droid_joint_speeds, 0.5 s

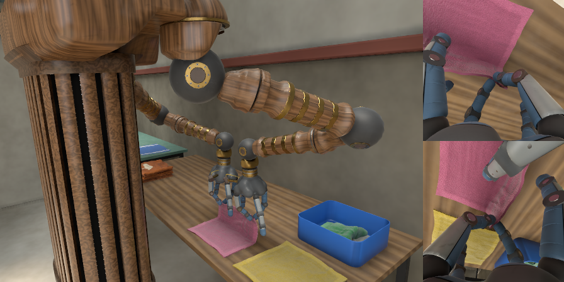R joints 35 73 -120 122 57 -76 123, 457 -64 100, 4 -1 -100, 89 -46 4, 0, tips 0 -7 176, 115 0 177, 0 13 176, -115 0 177. L joints 47 69 -117 120 61 -81 55, 473 129 97, -5 2 -100, -90 43 6, 0, tips 0 12 177, 116 0 177, 0 -8 175, -115 0 177. Torso joints 458. Base. Camera -314 -770 649, 62 76 -22, 77 -64 -4

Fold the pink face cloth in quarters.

[-0.10, -0.08, -0.14, 0.28, -0.34, -0.27, 0.43, 1.00, 0.000, 0.000, 0.000, 0.000, 0.000, 0.000, 0.000, 0.000, 0.000, 0.000, 0.000, 0.000, 0.24, -0.01, -0.27, 0.44, -0.49, 0.06, 0.28, 1.00, 0.000, 0.000, 0.000, 0.000, 0.000, 0.000, 0.000, 0.000, 0.000, 0.000, 0.000, 0.000, 0.000, 0.000, 0.000, 0.000]
